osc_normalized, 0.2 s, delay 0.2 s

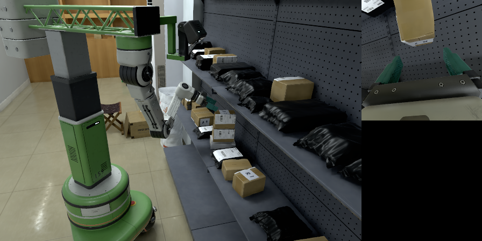R 452 562 282, 77 45 -45, -50 87 1, 94. Camera 1021 -780 867, -47 77 -43, 85 52 0

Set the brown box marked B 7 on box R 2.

[-0.117, -0.067, 0.010, 0.000, 0.000, 0.000, -1.00]
